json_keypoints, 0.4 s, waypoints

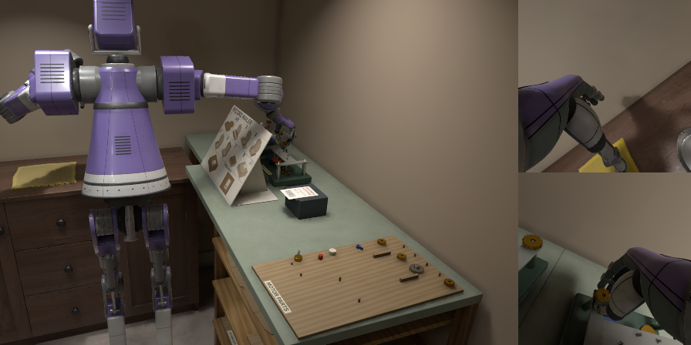R 240 -669 109, 1 0 -100, -11 -99 0, 19, tips 15 31 124, 23 64 125, 6 65 125, -10 41 57. L 496 175 245, 0 0 -100, -100 0 0, 96, tips 15 12 123, 21 -106 124, 4 -106 125, -13 -107 122. Base. Camera -1455 -59 725, 88 -26 -39, -27 -96 4
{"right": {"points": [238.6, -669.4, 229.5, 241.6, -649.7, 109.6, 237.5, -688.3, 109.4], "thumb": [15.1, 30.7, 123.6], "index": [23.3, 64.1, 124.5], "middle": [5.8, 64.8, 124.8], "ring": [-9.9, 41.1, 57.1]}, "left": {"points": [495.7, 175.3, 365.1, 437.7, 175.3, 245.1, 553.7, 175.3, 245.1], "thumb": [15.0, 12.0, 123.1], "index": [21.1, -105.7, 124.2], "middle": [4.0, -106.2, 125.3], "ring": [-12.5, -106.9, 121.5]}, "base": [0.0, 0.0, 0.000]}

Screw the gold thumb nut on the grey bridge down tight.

{"right": {"points": [239.7, -670.3, 229.5, 249.6, -662.9, 109.5, 229.8, -676.7, 109.4], "thumb": [16.4, 44.6, 119.5], "index": [22.5, 58.4, 122.9], "middle": [5.6, 58.0, 122.6], "ring": [-9.8, 41.6, 56.6]}, "left": {"points": [495.7, 175.1, 365.3, 437.6, 175.1, 245.3, 553.6, 175.0, 245.3]}, "base": [-0.1, 0.0, 0.000]}
